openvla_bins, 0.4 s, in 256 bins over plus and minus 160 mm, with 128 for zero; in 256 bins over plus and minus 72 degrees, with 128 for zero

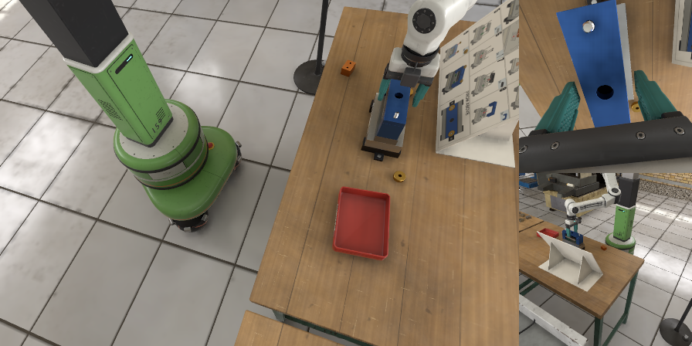R 346 -190 761, 9 48 87, 94 24 -23, 72. Base. Camera 1561, -8 -48 -87

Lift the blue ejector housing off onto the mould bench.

127 128 128 128 128 128 69 128 128 128
